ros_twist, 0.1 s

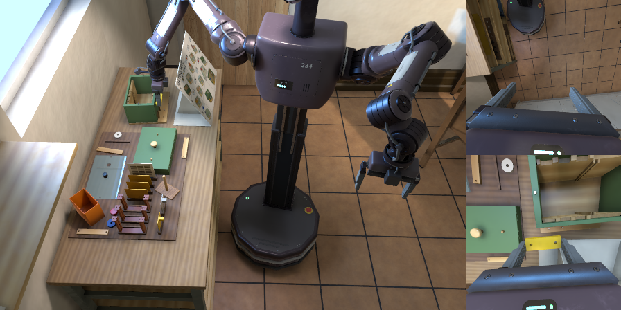R -40 -617 1024, 2 -8 -100, -96 -27 0, 71. L 543 285 1406, 0 0 -100, 0 100 0, 110. Base. Camera 1205 45 2266, -61 -15 -77, -24 97 -1

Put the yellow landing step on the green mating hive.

right_twist: {linear: {x: -0.117, y: -0.033, z: 0.007}, angular: {x: 0.00, y: 0.00, z: 0.00}}
right_gripper: {position: 0.063}
left_twist: {linear: {x: 0.000, y: 0.000, z: 0.000}, angular: {x: 0.00, y: 0.00, z: 0.00}}
left_gripper: {position: 0.110}
cmd_vel: {linear: {x: 0.000, y: 0.000}, angular: {z: 0.00}}
